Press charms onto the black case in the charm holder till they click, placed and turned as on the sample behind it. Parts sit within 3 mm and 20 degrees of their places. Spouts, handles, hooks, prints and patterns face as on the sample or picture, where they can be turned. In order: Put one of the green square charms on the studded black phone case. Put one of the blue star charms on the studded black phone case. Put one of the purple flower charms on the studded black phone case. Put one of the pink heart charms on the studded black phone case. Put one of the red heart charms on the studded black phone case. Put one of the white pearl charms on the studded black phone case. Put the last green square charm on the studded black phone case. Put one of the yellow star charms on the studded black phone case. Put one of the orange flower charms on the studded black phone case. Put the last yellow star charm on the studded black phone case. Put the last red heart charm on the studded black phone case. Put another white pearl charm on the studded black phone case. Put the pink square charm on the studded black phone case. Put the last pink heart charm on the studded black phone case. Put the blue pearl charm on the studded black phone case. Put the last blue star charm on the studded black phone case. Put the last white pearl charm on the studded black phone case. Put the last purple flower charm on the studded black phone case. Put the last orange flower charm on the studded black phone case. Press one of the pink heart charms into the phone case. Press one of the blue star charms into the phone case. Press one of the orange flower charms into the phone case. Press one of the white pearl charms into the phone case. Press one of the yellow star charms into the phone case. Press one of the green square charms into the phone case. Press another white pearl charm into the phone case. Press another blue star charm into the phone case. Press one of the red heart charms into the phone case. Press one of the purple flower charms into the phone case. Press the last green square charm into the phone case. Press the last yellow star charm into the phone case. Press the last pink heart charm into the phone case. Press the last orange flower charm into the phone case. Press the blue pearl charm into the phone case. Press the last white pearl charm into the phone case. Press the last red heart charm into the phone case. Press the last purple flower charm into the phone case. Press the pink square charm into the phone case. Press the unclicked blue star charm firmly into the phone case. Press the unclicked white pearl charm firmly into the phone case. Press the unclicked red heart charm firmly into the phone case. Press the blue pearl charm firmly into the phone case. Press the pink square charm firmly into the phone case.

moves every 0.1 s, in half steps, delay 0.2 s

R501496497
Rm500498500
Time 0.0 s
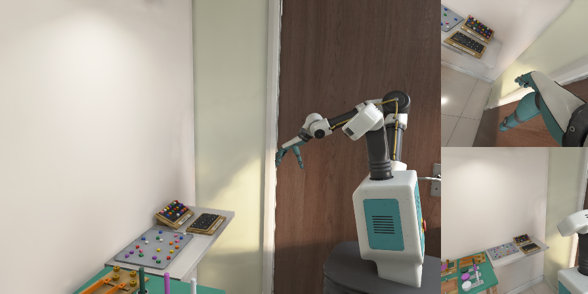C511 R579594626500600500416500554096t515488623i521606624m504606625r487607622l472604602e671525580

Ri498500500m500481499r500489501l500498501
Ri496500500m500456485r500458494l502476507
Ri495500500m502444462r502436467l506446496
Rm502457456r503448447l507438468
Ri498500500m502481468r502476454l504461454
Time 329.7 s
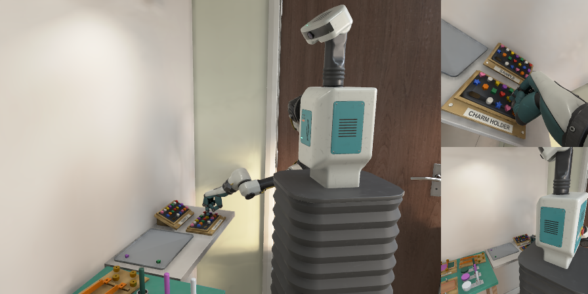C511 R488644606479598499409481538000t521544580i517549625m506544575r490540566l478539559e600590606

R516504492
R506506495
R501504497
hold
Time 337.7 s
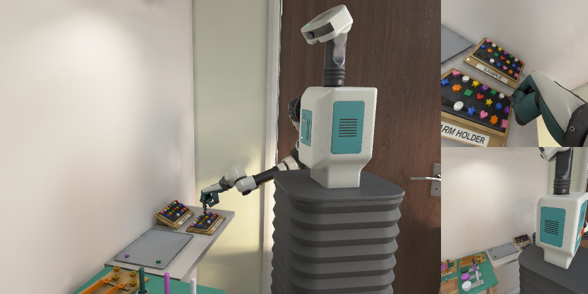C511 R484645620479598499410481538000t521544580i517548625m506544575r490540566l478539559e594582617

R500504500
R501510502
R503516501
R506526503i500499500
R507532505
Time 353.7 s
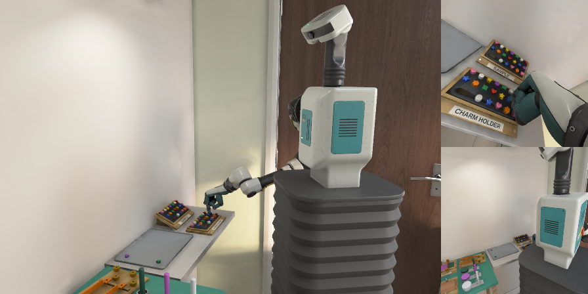C511 R489645612479598499410481538000t521544580i517548624m506544575r490540566l478539559e599585612

hold
hold
R501504497
R502508499
R500514500
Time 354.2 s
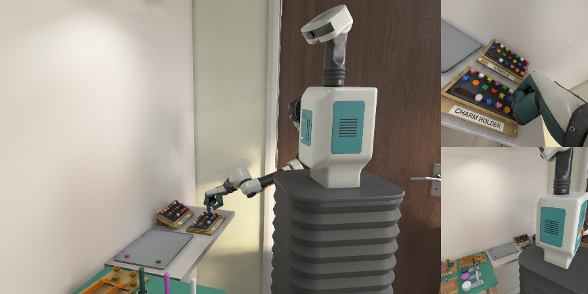C511 R489645612479598499410481538000t521544580i517548624m506544575r490540566l478539559e599585612

R502522504
R505526504
R505530506
R505534506
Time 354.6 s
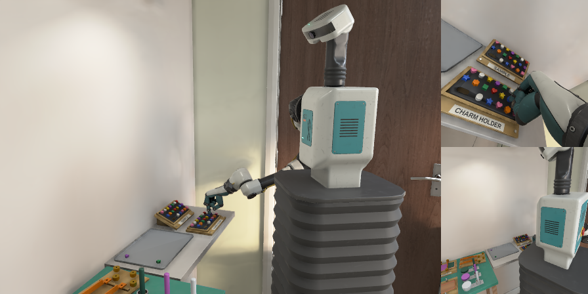C511 R489646612478597499410480538000t521544580i517546624m506544575r490540566l478539559e599586611

R506538508
R508538507
hold
R509532504
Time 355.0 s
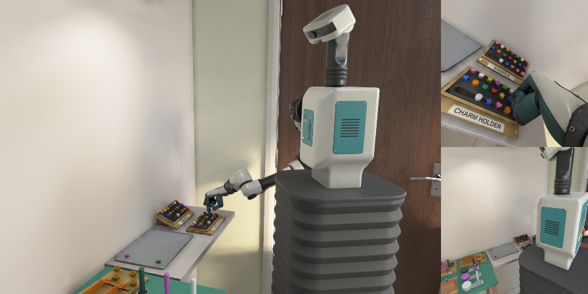C511 R488646612477597499410479537000t521544580i518545623m506544575r490540566l478539559e599586611

R506526503i499504501
R504514500
R504504498
R503496496i499506502
R504490498i499506502
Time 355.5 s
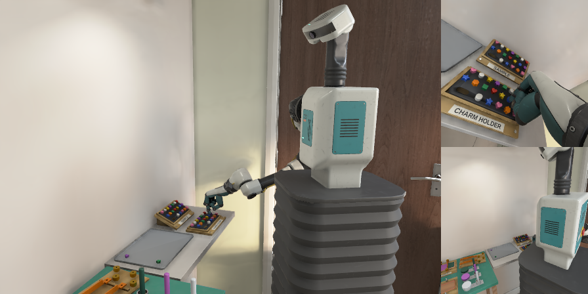C511 R488646612478598499410480538000t521544580i517547624m506544575r490540566l478539559e599586612

R512488501i499506502
R520488503i500498500
R526492507i501496499
R527494508
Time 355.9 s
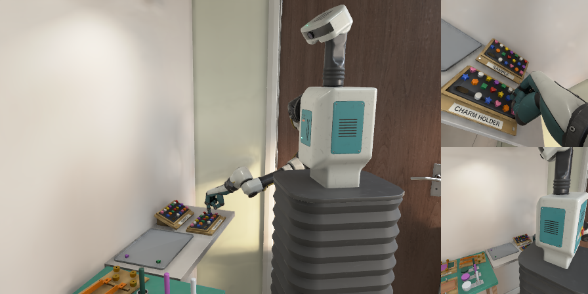C511 R490645613479598499410481538000t521544580i516553626m506544575r490540566l478539559e600583614

R525498509
R520500508i500499500
R513504502
R506506499
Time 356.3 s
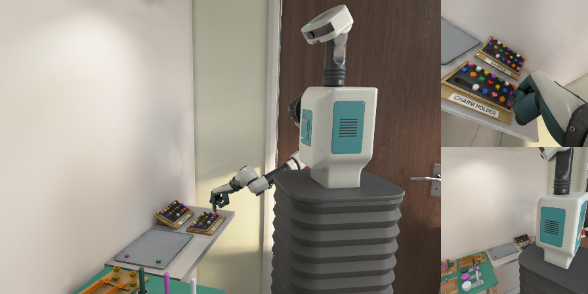C511 R496644615479598499410481538000t521544580i517549625m506544575r490540566l478539559e602576620

R502508499
R499508498
R498512501
R501520502
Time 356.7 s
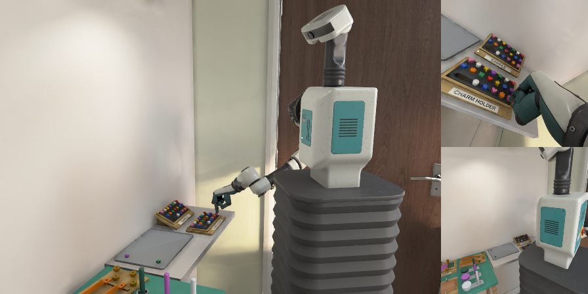C511 R497646615479598499410481538000t521544580i517548625m506544575r490540566l478539559e604575620

R502524504
R505528504
R505532506
R505534506i499503501
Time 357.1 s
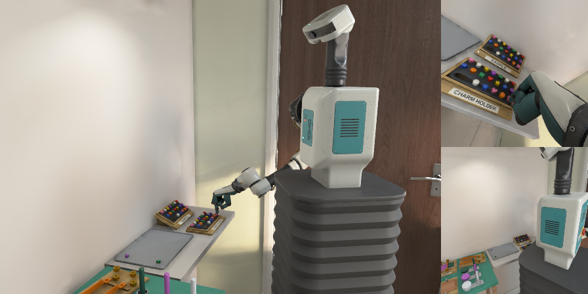C511 R497646615478597499410479538000t521544580i517546624m506544575r490540566l478539559e604576619

R496500500500500500500
Ri499504501
hold
hold
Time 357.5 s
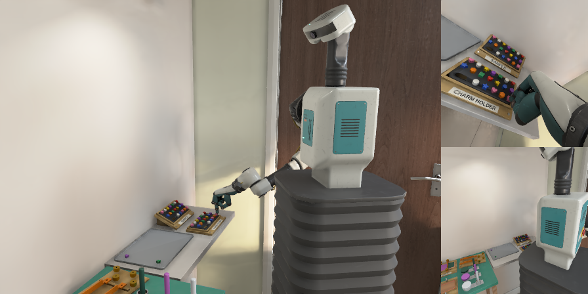C511 R497646616477597499410479537000t521544580i517548625m506544575r490540566l478539559e603576619

R502500495i499503501
Ri499504501
R500494496i499504501
R498488496
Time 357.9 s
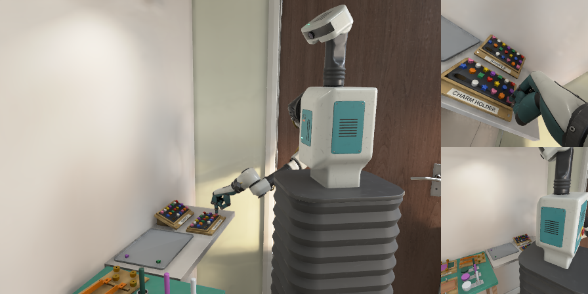C511 R497646616477597499410479537000t521544580i517547624m506544575r490540566l478539559e604576619

R498484496
R499486498i500502501
R499490498
Ri500501500
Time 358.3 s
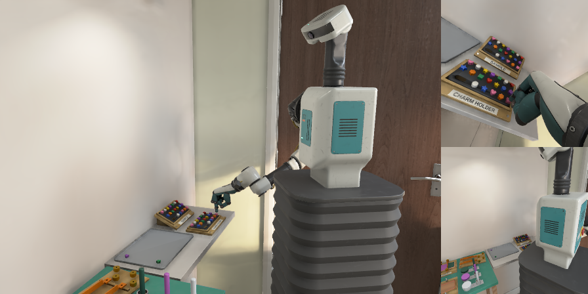C511 R497644615477597499410479537000t521544580i517547624m506544575r490540566l478539559e603574621

hold
hold
R496494497501500497500i500499500
R496486497500500496500i500498499
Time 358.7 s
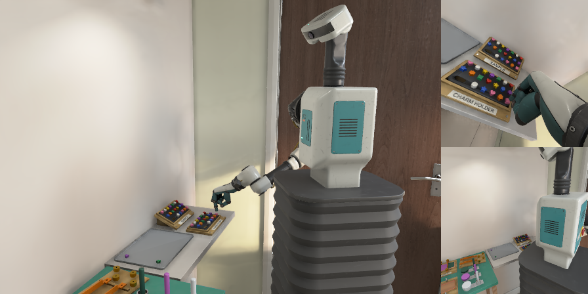C511 R497643615477597499410479537000t521544580i517548624m506544575r490540566l478539559e603572622

R497474490500500496500i500499500
R499466480
R497458463
R496454450
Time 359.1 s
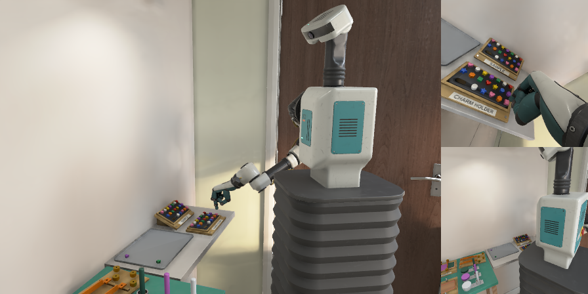C511 R497640615479598499409481538000t521544580i517547624m506544575r490540566l478539559e602570625

R496452432
R495454421
R495460417
R493468418
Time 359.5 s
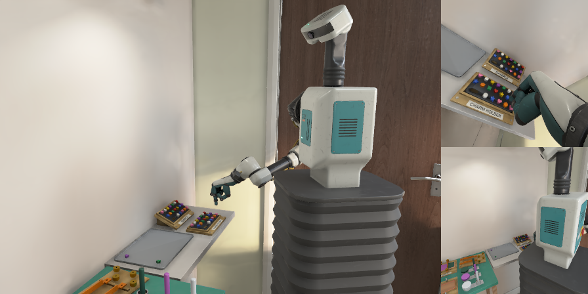C511 R496631604479598499409481538000t521544580i517547624m506544575r490540566l478539559e602571623

R494478429
R494484442
R496490459
R496496471
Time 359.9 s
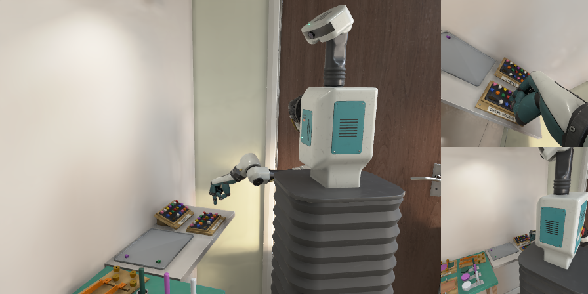C511 R496625588480598499409481538000t521544580i517547624m506544575r490540566l478539559e606593597

R498500483
R499500489
hold
hold
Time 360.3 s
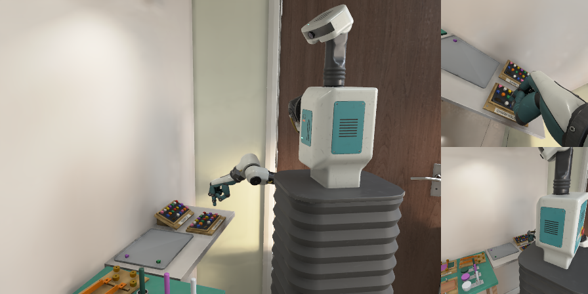C511 R495625583480598499409481538000t521544580i517547624m506544575r490540566l478539559e605600582

hold
Rt500500502i500503501
Rt499498518i499518504m500500511r500499505l500500501
Rt497481538i500538504m499514534r499501525l501497514
Rt495458541i502549500m498536547r497527550l499510539
Rt496448526i504537498m498558538r497556550l495543547
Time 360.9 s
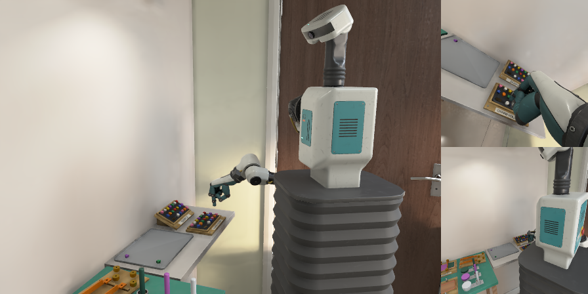C511 R495625583480598499409481538000t521544584i517552626m506543577r490540567l478539560e605600581

Ri504526495m499544518r498559530l493565529
Rt499480499m500527502r500543506l496555505
Rt499493498m500512499r500520498l500524495
Rr500509498l500509496
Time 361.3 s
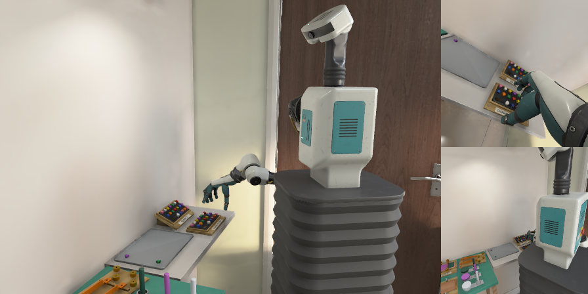C511 R495625583480598499409482538086t516495625i520600626m504594626r487587624l474575610e605600581

Rl500505498
Rt500499500
hold
hold
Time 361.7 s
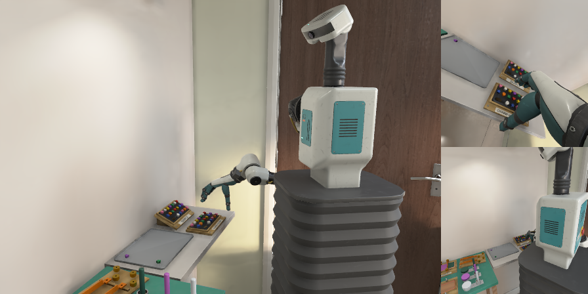C511 R495625583480598499409481538096t515489623i521605624m504606625r487607622l472603603e605600581

hold
hold
hold
hold
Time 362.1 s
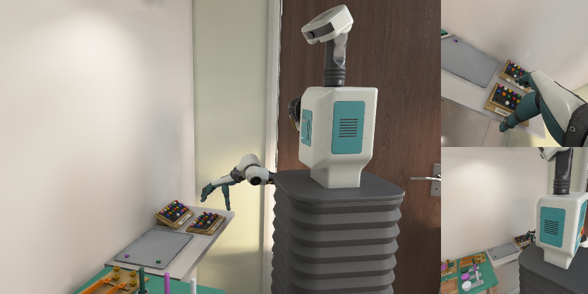C511 R495625583480598499409481538096t515488623i521605624m504606625r487607621l473603603e605600581

hold
hold
hold
hold
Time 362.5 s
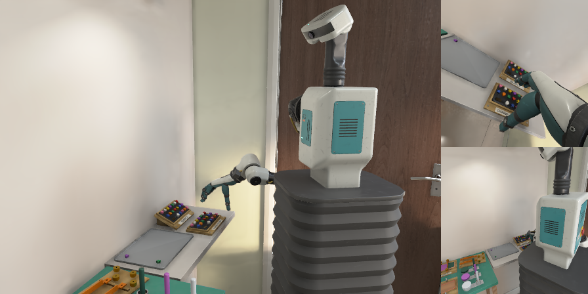C511 R495625583480598499409481538096t515488623i521605624m504606625r487607621l473603603e605600581

hold
hold
hold
hold
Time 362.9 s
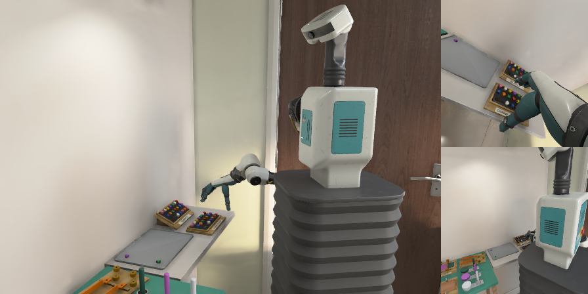C511 R495625583480598499409481538096t515488623i521605624m504606625r487607621l473603603e605600581

done
